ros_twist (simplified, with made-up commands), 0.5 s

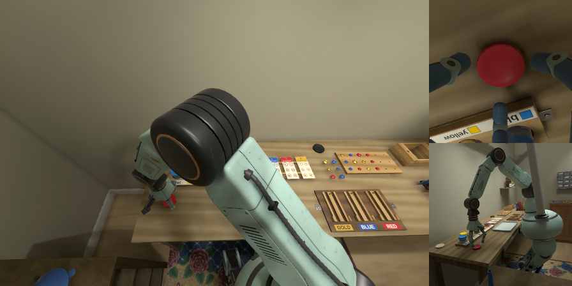R 307 375 42, 0 0 -100, 86 51 0, 68, tips 0 -42 147, 36 21 147, -36 21 147. Base. Camera 47 201 734, 61 -7 -79, -12 -99 0

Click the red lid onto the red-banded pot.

twist: {linear: {x: 0.001, y: 0.000, z: -0.052}, angular: {x: 0.00, y: 0.00, z: 0.00}}
gripper: {position: 0.068}
thumb: {thumb_x: 0.000, thumb_y: 0.000, thumb_z: 0.000}
index: {index_x: 0.000, index_y: 0.000, index_z: 0.000}
middle: {middle_x: 0.000, middle_y: 0.000, middle_z: 0.000}
cmd_vel: {linear: {x: 0.000, y: 0.000}, angular: {z: 0.000}}
